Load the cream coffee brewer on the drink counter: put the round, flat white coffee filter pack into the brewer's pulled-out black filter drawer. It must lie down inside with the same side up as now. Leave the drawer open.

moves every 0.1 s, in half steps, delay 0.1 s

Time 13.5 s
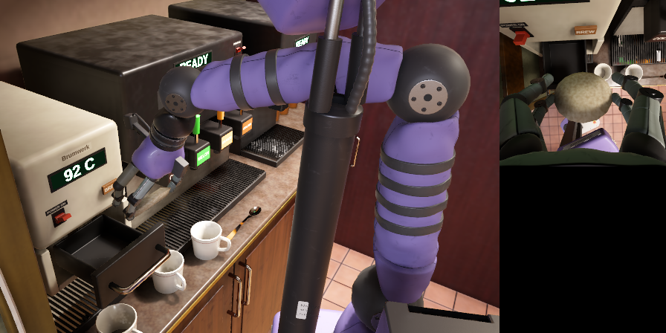C531 R453615413465591524555500583087t518448646i518551647m482554646r482446646e554542374

R450512468503498506500m500463497
R465510479
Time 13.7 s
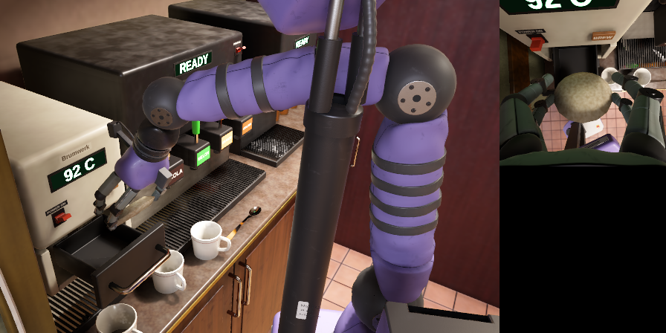C531 R447616408462589525555500584087t518448646i518551647m482554646r482446646e550542375

R479508487503500503500m500463496r500537496
R487502493m500463496
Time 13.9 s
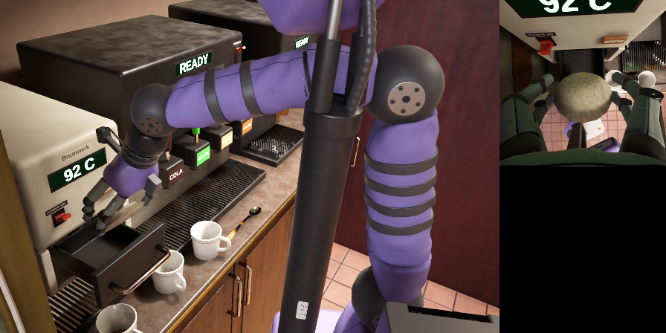C531 R443617406462589525555500584087t518448646i518551647m482553646r482446646e547543375

R496500496m500462496r500538496
hold
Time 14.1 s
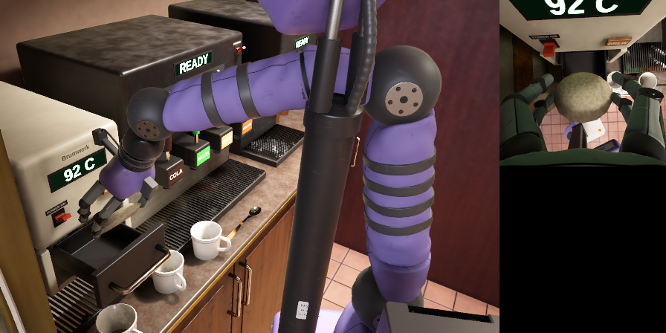C531 R442617406461588526555500584087t518448646i518551647m482553646r482446646e546543375

hold
Rr500539496
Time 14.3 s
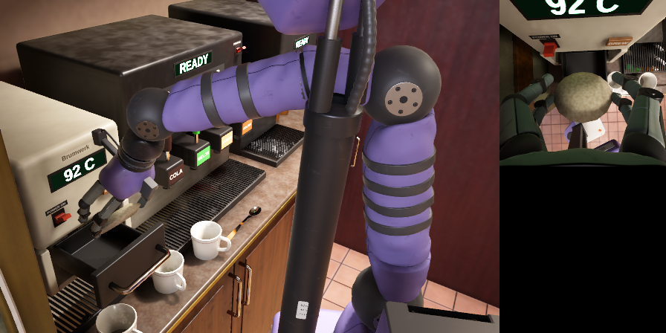C531 R442618406461588526555500584087t518448646i518551647m482553646r482446646e546543375

R499502501m500461495
R497508503r500540496
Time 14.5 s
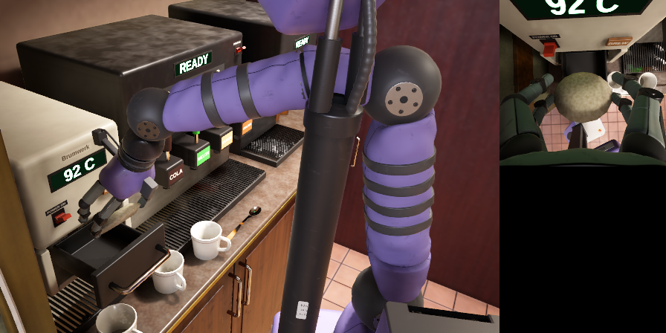C531 R442618406461588526555500584087t518448646i518551647m482553646r482446646e546543375

R493516507500500503500
R486528511501498504500m500460495
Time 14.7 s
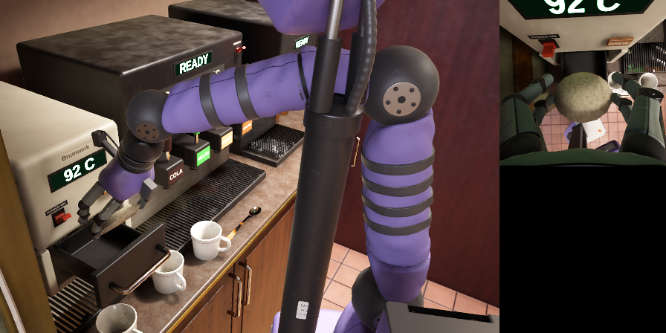C531 R442619406461588526555500584087t518448646i518551647m482553646r482446646e546543375

R480536514503498506500r500540495e477504497
R479538516503500506500r500541495
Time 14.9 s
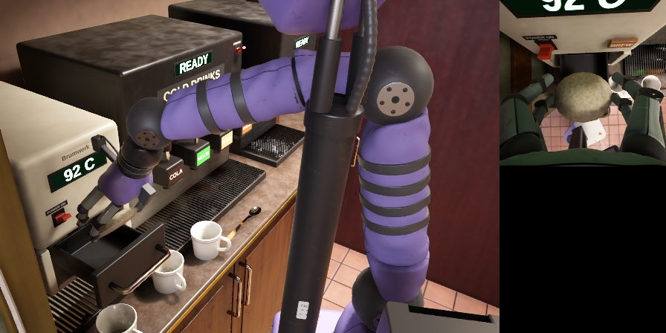C531 R440622408459587526554500584087t518448646i518551647m482553646r482446646e544543376

R480536511504500504500
R483536514504500504500m500459495
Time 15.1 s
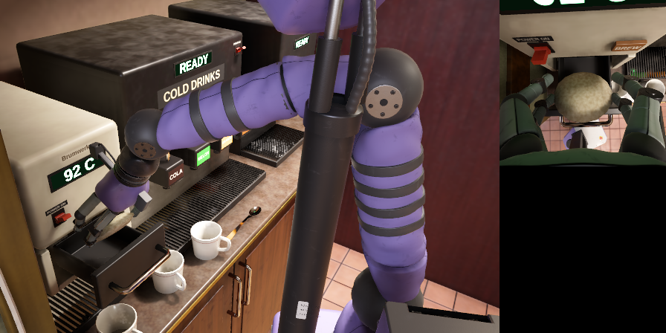C531 R437627409457586527554500584087t518448646i518551647m482553646r482446646e541544375

R483534511503498506500
R483528511r500542494
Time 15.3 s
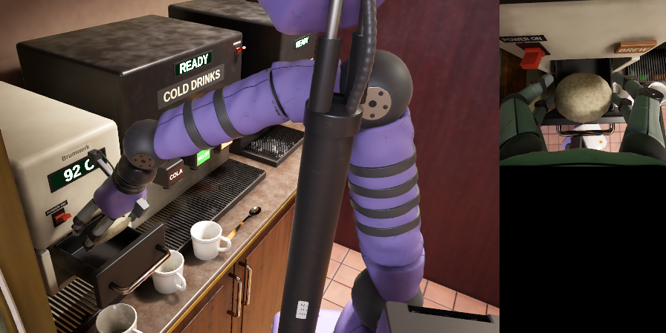C531 R435631411456585528554500584087t518448646i518551647m482553646r482446646e538545375

R486524511501500504500
R487520507m500458494
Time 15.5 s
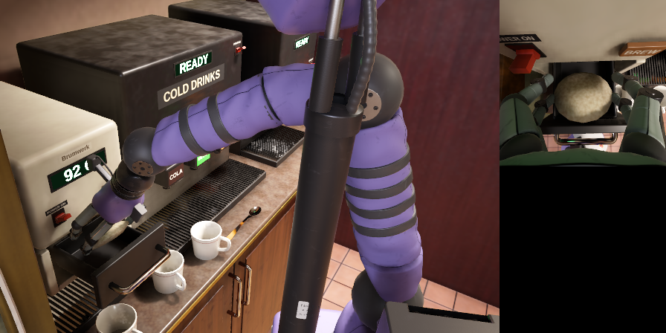C531 R433634412454584529554500584087t518448646i518551647m482553646r482447646e536545376

R490518504503498503500
R492512506
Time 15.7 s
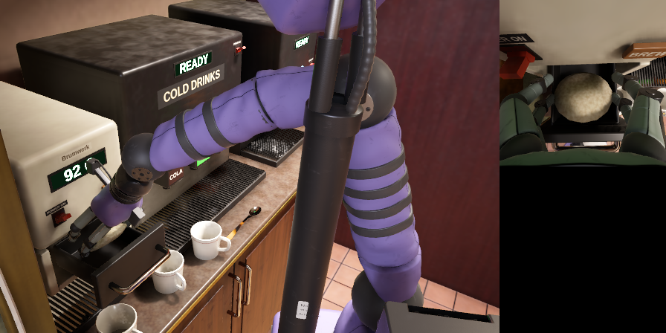C531 R432636413453584529554500584087t518448646i518551647m482553646r482447646e534546376

R494506503t500494500i500506500m500464497r500537497
R499502501t500488500i500512500m500470501r500531501
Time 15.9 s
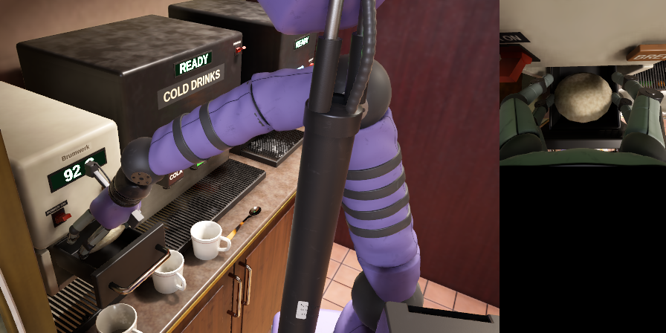C531 R431637414453583529553500585087t518448646i518552647m482553646r482447646e532546376

Rt500486501i500516500m500476505r500524505
Rm500478505r500521505
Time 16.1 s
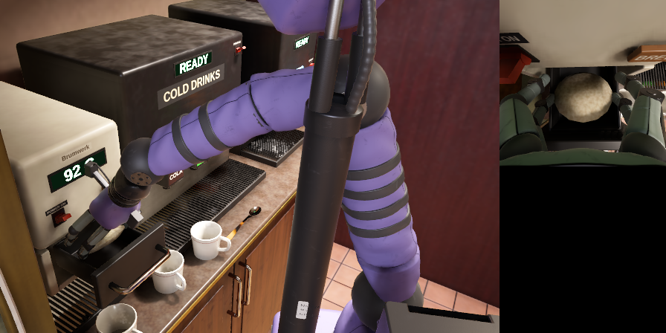C531 R431638414453583529553500585103t518440646i518559647m482554647r482447648e532546376

Rt500494500m500480504r500518504
Rm500482503r500515503
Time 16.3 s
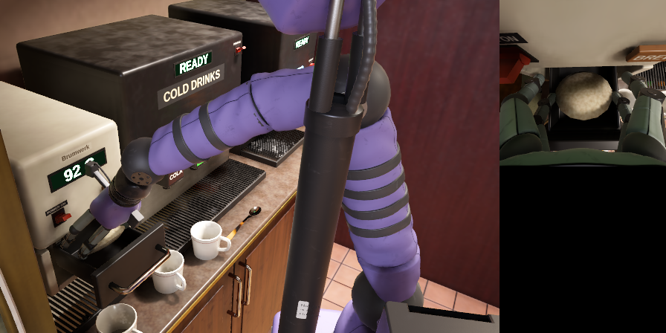C531 R431637414453583529553500585118t518434647i518567647m482555650r482447651e532546377

Rm500485502r500512502
Rm500488501r500508501
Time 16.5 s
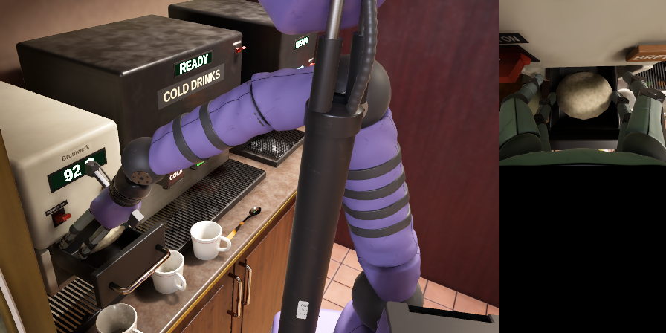C531 R431637414453583529553500585120t518432647i518568647m482555651r482447652e532546377

Rm500491501r500505500
Rm500493500r500502499
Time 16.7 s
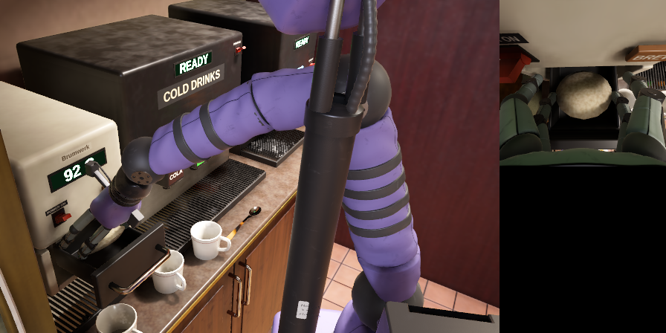C531 R431637414453583529553500585120t518432647i518568647m482555651r482447652e532546377

Rm500496500r500499499
Rm500499499r500496498
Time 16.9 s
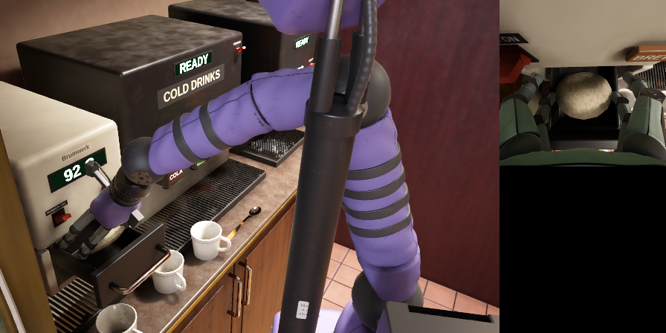C531 R431637414453583529553500585120t518432647i518568647m482555651r482447651e532546377

Rm500501499r500493498
Rm500504498r500490497
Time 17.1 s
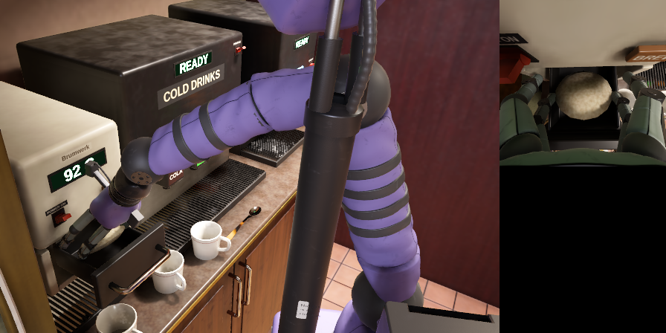C531 R431637414453583530553500585120t518432647i518568647m482555650r482447650e532546377

Rm500506498r500488497
Rm500508498r500485497
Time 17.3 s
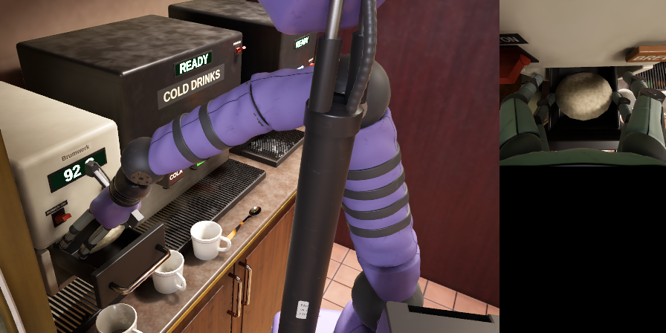C531 R431637414453583530553500585120t518432647i518568647m482556649r482446649e532546377

Rm500509498r500483496
Rm500507498r500481495
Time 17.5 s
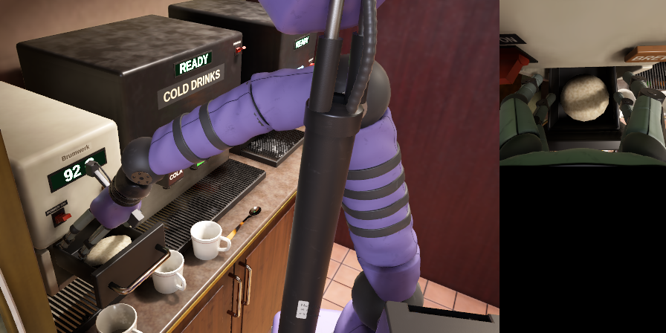C531 R431637414453583530553500585120t518432647i518568647m482561648r482445649e532546377

Rm500505499r500479494
Rr500477493
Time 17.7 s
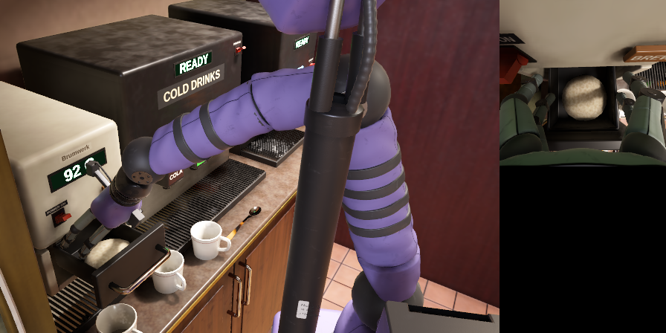C531 R431637414453583530553500585121t518432647i518568647m482565647r482444649e532546377

Rm500502500r500475493
Rr500474492
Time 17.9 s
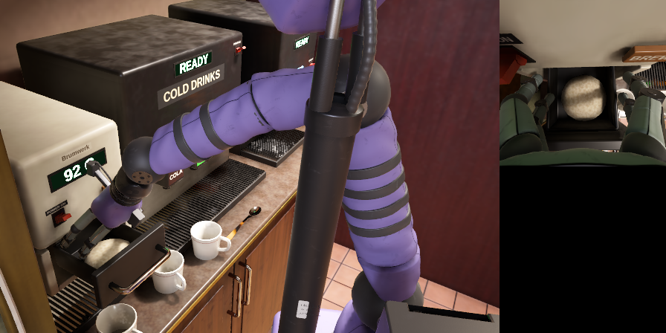C531 R432637415453583530553500585121t518432647i518568647m482567647r482443649e532546377

Rr500472491
Rr500471490
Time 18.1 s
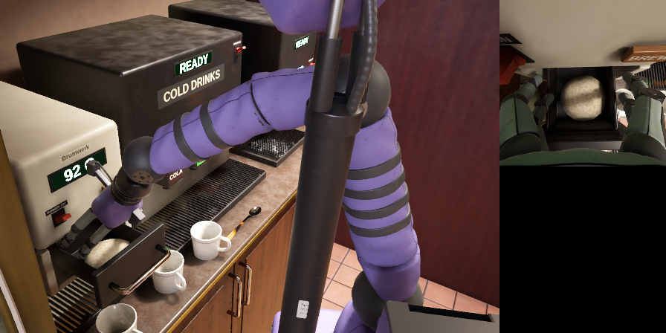C531 R432637415453583530553500585121t518432647i518568647m482568647r482442649e532546377

Rr500470489
R499496487r500468488
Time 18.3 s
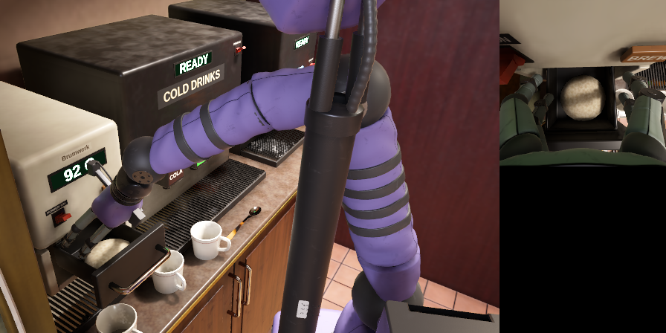C531 R432637415453583530553499585121t518432647i518568647m482568647r482441649e532546377

R503490483497500500500r500467487
R518476487497502497500r500503501
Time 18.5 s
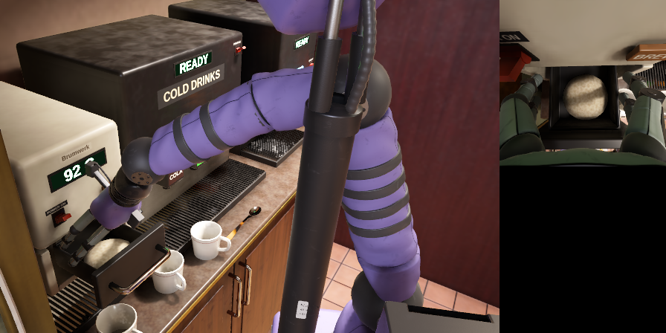C531 R431637413453583529553500585121t518432647i518568647m482568647r482416640e532546376

R528462486497500494500r500517507
R538450476494500492500r500519508
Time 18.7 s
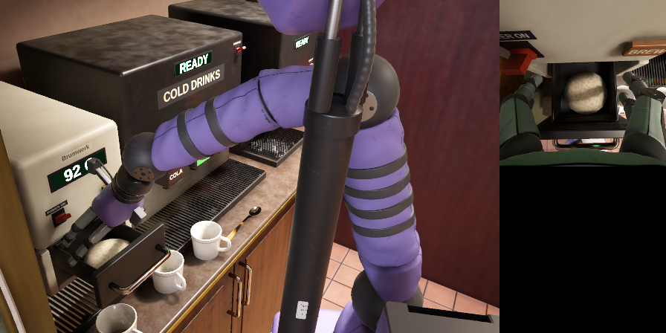C531 R434634412454584529553500585121t518432647i518568647m482568647r482416640e535546376

R545440471493500490500r500512505
R551436469494500489500
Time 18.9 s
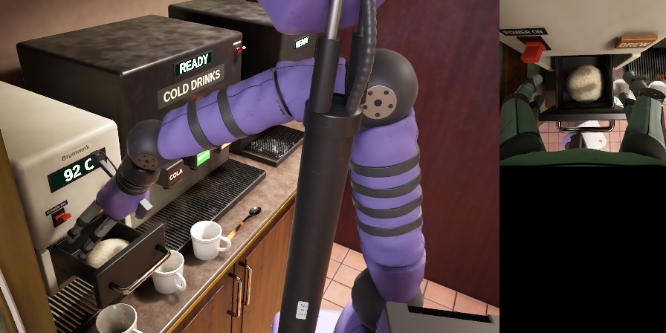C531 R438628409457586527553500585121t518432647i518568647m482568647r482428645e540544375

R554438469494500489500
R545446471493500490500
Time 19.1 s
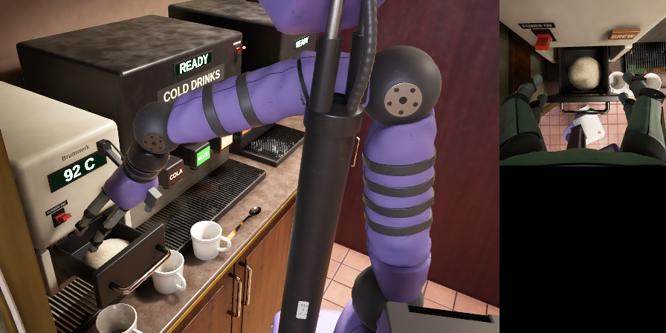C531 R444621405460588525553500585121t518432647i518568647m482568647r482431647e546543374

R538456476494500492500
R525470483
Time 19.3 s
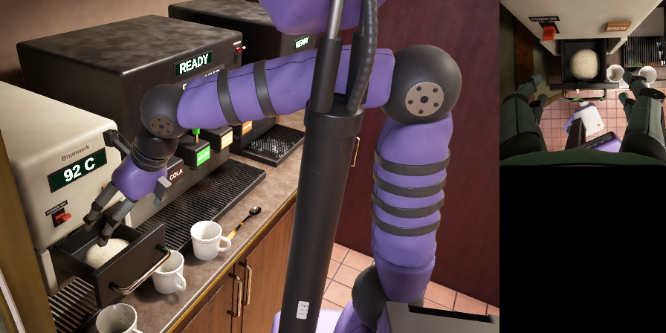C531 R449615402463590523553500585121t518432647i518568647m482568647r482432647e551542373

R515482490499500496500
R507492496
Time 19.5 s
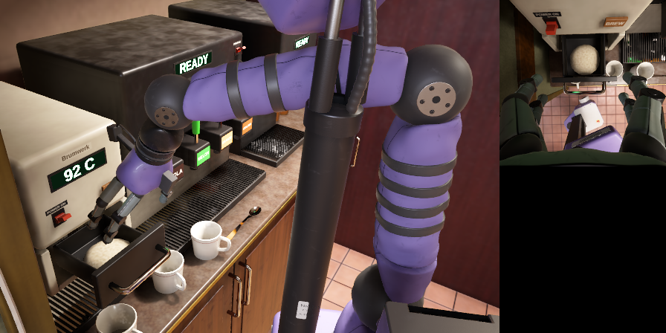C531 R452613400465591522553500585121t518432647i518568647m482568647r482432647e554542373

hold
hold
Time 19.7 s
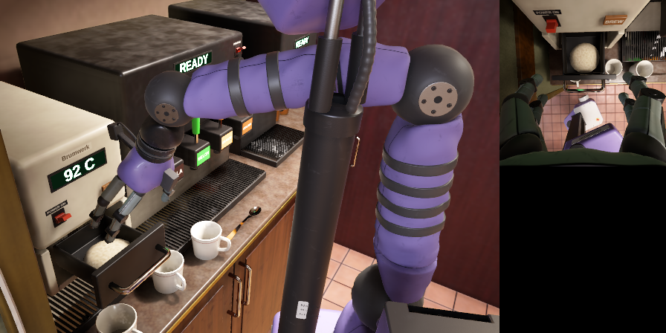C531 R452612400466591522553500585121t518432647i518568647m482568647r482432647e555542373

hold
hold
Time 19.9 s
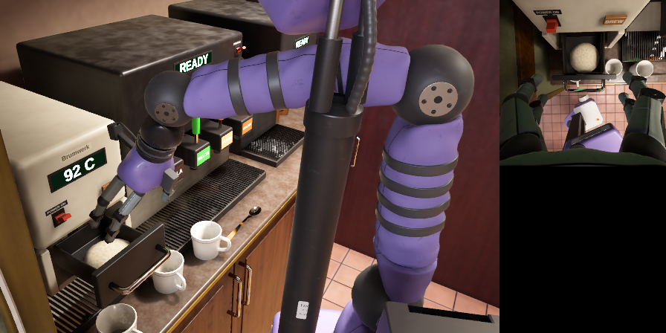C531 R452612400466591522553500585121t518432647i518568647m482568647r482432647e555542373

hold
hold
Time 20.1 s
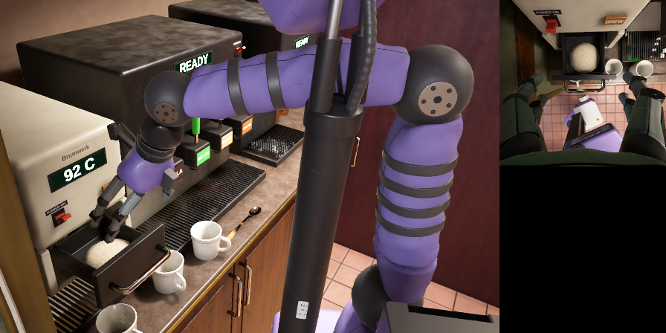C531 R452612400466591522553500585121t518432647i518568647m482568647r482432647e555542373

hold
hold
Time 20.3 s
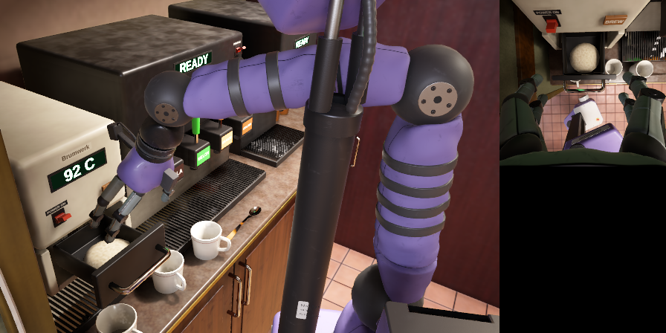C531 R452612400466591522553500585121t518432647i518568647m482568647r482432647e555542373

hold
hold
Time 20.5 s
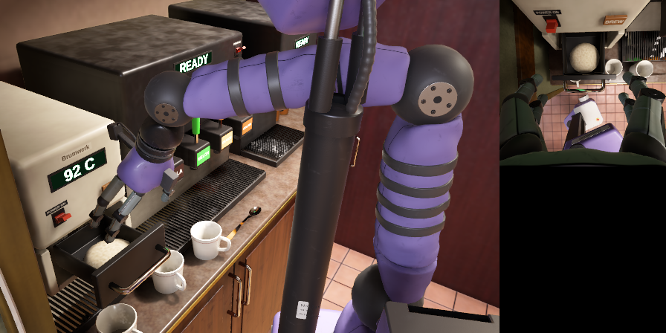C531 R452612400466591522553500585121t518432647i518568647m482568647r482432647e555542373

hold
hold
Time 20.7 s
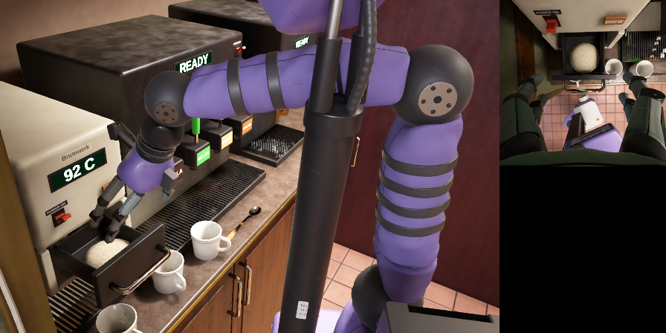C531 R452612400466591522553500585121t518432647i518568647m482568647r482432647e555542373

hold
hold
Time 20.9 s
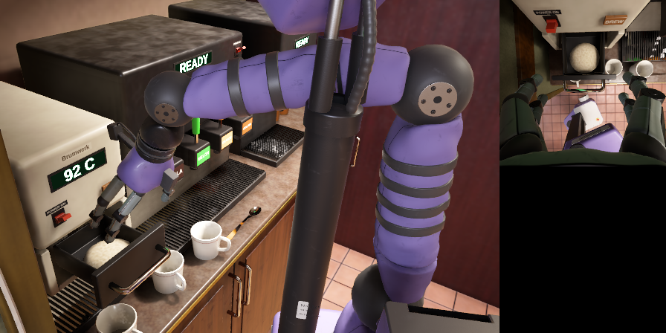C531 R452612400466591522553500585121t518432647i518568647m482568647r482432647e555542373

done
